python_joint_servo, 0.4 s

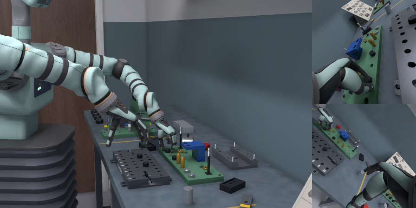R joints 96 102 -106 128 79 -42 55, 423 -330 186, 0 0 -100, 97 26 0, 81, tips 13 -10 103, 18 89 104, 3 90 105. L joints 72 44 -86 93 58 -51 71, 532 78 32, 0 0 -100, -89 45 0, 11, tips 13 -22 105, 13 -56 106, 5 -36 62. Torso joints 310. Base. Camera 550 -1332 500, -4 98 -20, 100 4 -1
right.servo_j([1.672, 1.777, -1.848, 2.231, 1.374, -0.738, 0.954])
right.gripper.move(0.081)
right.move_thumb(0.013, -0.010, 0.103)
right.move_index(0.018, 0.089, 0.104)
right.move_middle(0.003, 0.090, 0.105)
left.servo_j([1.257, 0.761, -1.497, 1.615, 1.020, -0.897, 1.241])
left.gripper.move(0.011)
left.move_thumb(0.013, -0.022, 0.105)
left.move_index(0.013, -0.056, 0.106)
left.move_middle(0.005, -0.036, 0.062)
torso.move(0.310)
base.move(0.000, 0.000, 0.000)

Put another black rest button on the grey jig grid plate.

left.gripper.move(0.000)
left.move_thumb(0.013, -0.028, 0.103)
left.move_index(0.014, -0.047, 0.104)
